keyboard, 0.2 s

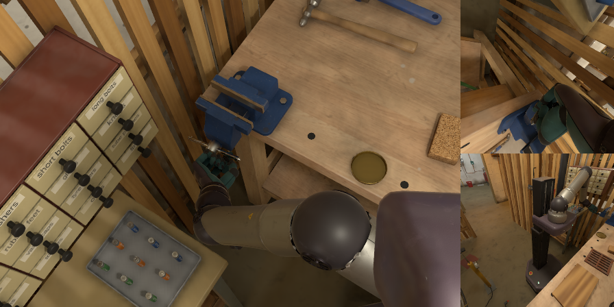R -123 1038 462, 50 27 82, -79 54 30, 0, tips 21 44 80, 16 59 127, 6 44 75, -10 40 67, -22 39 60. Camera 1098, -11 91 41, 99 12 0

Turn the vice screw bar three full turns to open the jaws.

> a18 r26 w11 index 1 -4 -2
